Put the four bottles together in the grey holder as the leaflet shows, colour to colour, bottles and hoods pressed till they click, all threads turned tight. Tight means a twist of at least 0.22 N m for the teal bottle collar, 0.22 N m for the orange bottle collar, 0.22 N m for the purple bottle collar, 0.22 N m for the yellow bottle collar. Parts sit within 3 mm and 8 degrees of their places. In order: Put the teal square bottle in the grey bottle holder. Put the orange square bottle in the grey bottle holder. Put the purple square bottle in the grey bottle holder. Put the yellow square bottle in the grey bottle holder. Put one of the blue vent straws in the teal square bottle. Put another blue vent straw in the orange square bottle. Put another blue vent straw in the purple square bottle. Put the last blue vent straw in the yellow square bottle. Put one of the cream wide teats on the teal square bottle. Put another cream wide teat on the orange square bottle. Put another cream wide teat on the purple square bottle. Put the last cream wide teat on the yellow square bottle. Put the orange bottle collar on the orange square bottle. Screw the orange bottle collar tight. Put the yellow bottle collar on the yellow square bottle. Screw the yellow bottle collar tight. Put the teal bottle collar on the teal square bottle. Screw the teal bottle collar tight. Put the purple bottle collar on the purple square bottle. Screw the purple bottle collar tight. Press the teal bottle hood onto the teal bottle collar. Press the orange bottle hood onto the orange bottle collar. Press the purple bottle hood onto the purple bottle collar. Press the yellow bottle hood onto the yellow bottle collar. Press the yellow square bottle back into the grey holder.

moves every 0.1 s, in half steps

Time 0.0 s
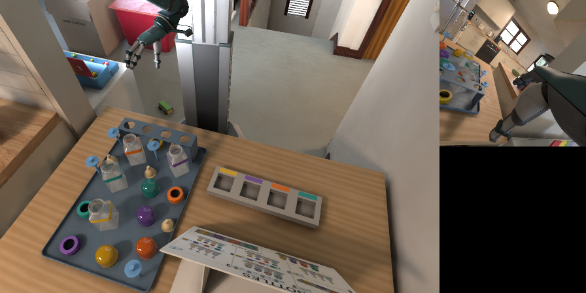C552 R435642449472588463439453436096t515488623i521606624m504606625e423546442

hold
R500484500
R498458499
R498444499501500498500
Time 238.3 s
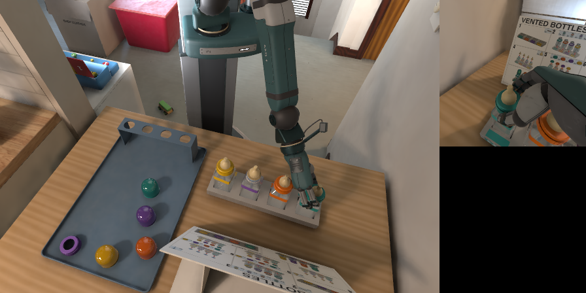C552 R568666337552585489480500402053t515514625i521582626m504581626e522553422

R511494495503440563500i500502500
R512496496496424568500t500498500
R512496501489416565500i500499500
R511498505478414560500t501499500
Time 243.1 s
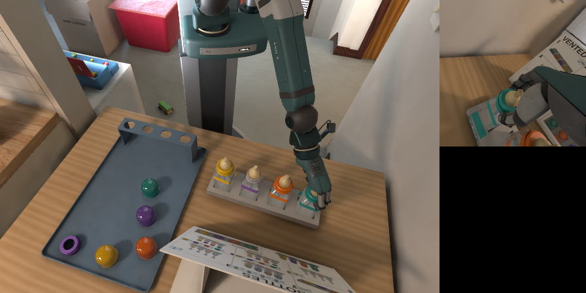C552 R569666337523597502513499401048t514516624i521579626m504578625e523554422

R488502504500568434500t501504500i500498500m500499500
R491504506495548445500t500501500i500500501m500500501
R495502504t500498500i500502500m500502500
R501498498502492511500t500496500i500504500m500504500
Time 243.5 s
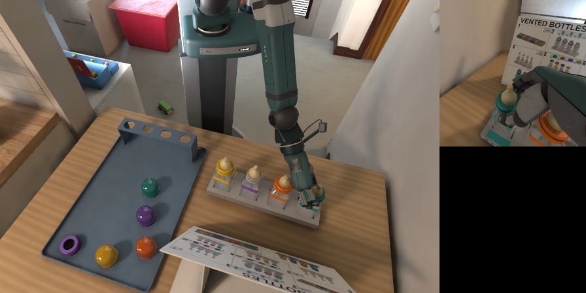C552 R568666337556582486476499403051t513515624i521581626m504580625e522554421

R508496496506464543500
R511494495504440564500t500497500i500502500
R512494496496424568500t501498500
R512496501489418565500
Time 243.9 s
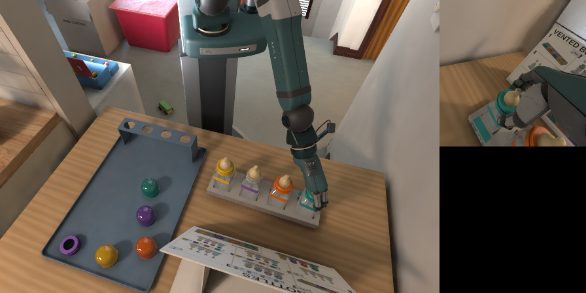C552 R569665337520598502517499402057t514511624i522584626m504583625e523554422

R509498504478414560500t501499500
R510500507468414556500
R508502510457416551500t501500500
R505504513446420545500
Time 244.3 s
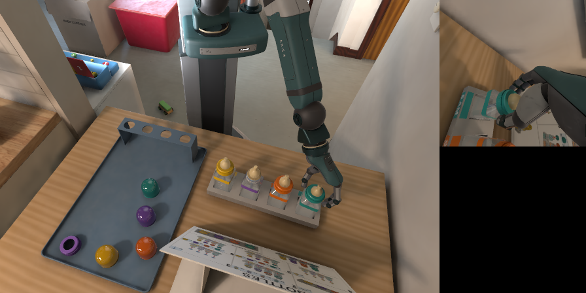C552 R569665337481596478574499433058t515510624i522584626m504583625e526554423

R501506513444434539500t501502500m500499500
R500506510452454527500t500507500i499497500m500498500
R499504504476480513500t500505500i500496500m500495500
R500500497512508496500i500496500
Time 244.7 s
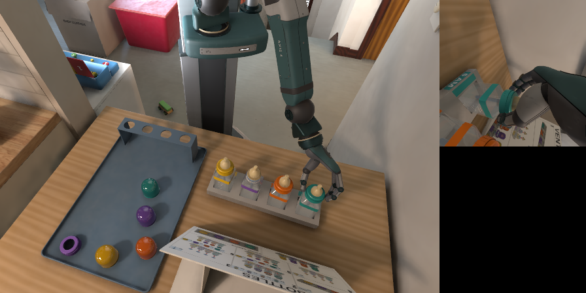C552 R569666338477578441593500463052t515514624i521581626m504581625e528553424

R497496491539536479500t500501500i500500499m500501500
R496496488554560465500t500505500i500498500m500501500
R496496488555574456500t501509499i500496499m500499499
R495496489547582450500t501510499i500494500m500497500
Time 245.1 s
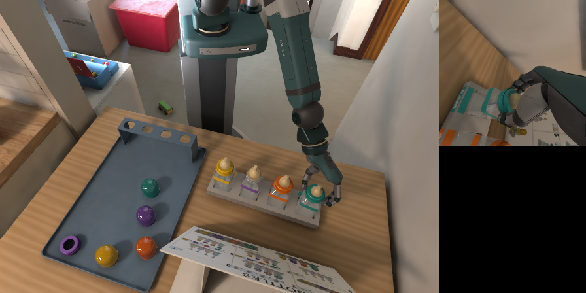C552 R569666337483597482571499429050t514516624i521580625m504580625e526554423

R493496493537584448500t502511499i499493500m500496500
R489498495526586442500m500496500
R490500498516584435500i499493499
R487502501506580431500t502509499i500494499
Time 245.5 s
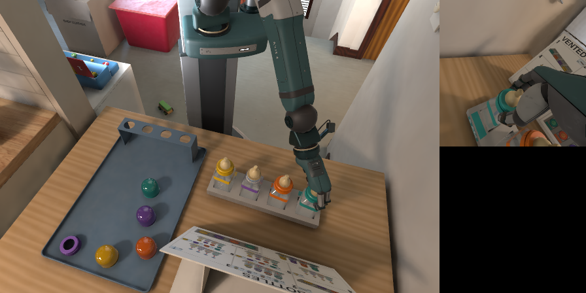C552 R569666337523597502513499401048t514516624i521579626m504579625e523554422

R488504504500568434500t501505500i500497500m500499500
R489504505495548445500t500501500i500501500m500501500
R492504504494528464500t500498500i500503500m500502500
Rt500496500i500504500m500504500
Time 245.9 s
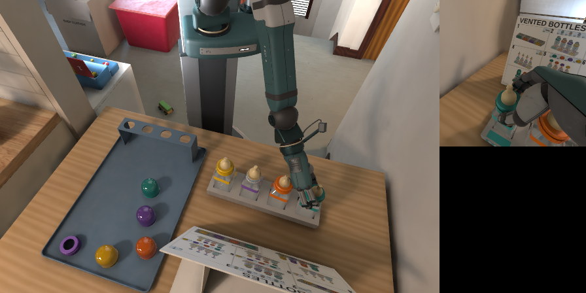C552 R568666337558580484474500403051t514515625i522581626m504580625e522554421

R500500500500502497500i500504500m500504500
R500500500t500496500i500502500m500502500
Rt501498500
R501500498503494509500i500499500
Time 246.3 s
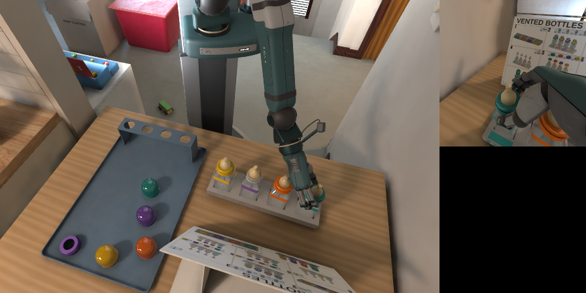C552 R568666337559579483473500404058t514511625i522584626m504584625e522554421

R505496496506480526500
R508494496505460545500
R511494495503440563500
R512494496496424568500
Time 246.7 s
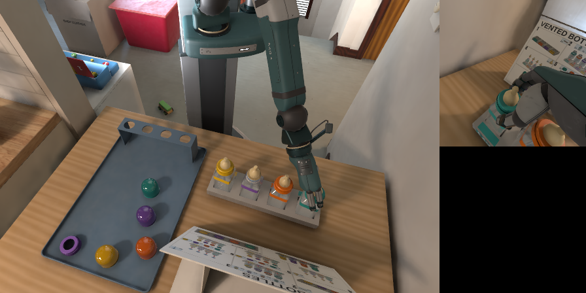C552 R568666337532595499502499400058t515511625i522584626m504584625e523554422

R512496501489416565500
R511498505478414560500
R510500507468414556500
R506504509457416551500
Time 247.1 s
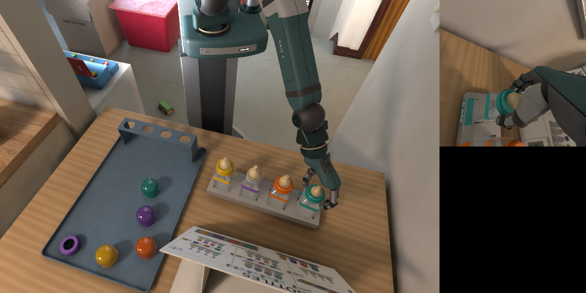C552 R569665337487599489562499422058t515511625i522584626m504584625e526555422

R504506512446422545500
R502504514446436538500t500502500
R502504511451454529500t500506500i499497500m500498500
R499504504t500504500i500496500m500495500
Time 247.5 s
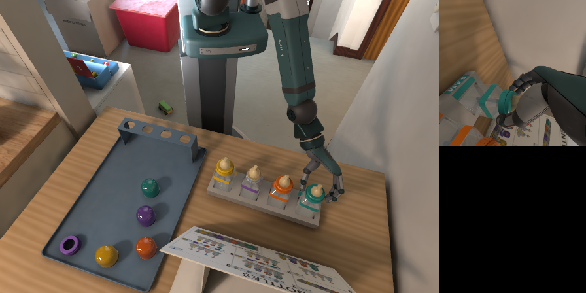C552 R569666338477579444592499461056t515513625i521583626m504583625e528553424

R498502496511508495500t500503500i500496500
R497498491539536479500t500501500i500500499m501500500
R498496489556558466500t500505499i500498499m500500499
R496494488557574457500t501509499i500496500m500499500
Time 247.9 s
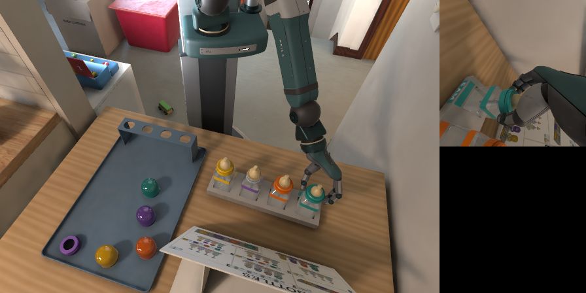C552 R569666338478592469581499441051t515515625i521581625m504581625e527554423

R494494488546582452500t501510499i500494500m500498500
R491496491535586446500t501510499i499492500m500496500
R491498496526586442500t501511499i499492499
R490500498517584437500t502510499
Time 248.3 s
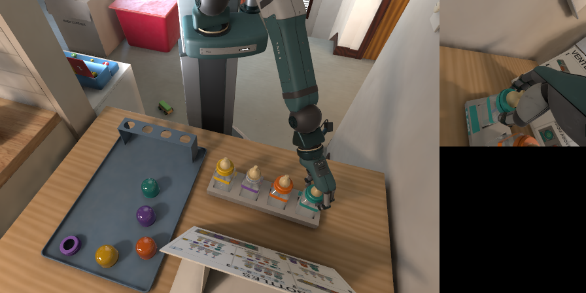C552 R569666337510599502529499404048t514516624i521579626m504579625e524555422

R487502501508582430500t503509499i500494499
R488504504500568434500t502505500i500497500m500499500
R491504506493548447500t500501500i500501500m500501500
Rt500498500i500503500m500502500
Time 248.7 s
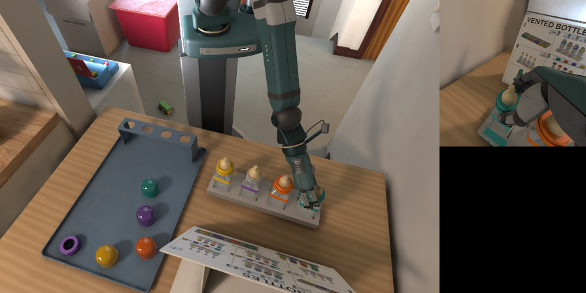C552 R568666337554583488478500402049t513515625i521580626m504579625e522554421

R501498498502492511500t500496500i500504500m500504500
R506496495506464543500i500504500m500504500
R511494495503440563500i500502500m500502500
R512494496496424568500t501498500
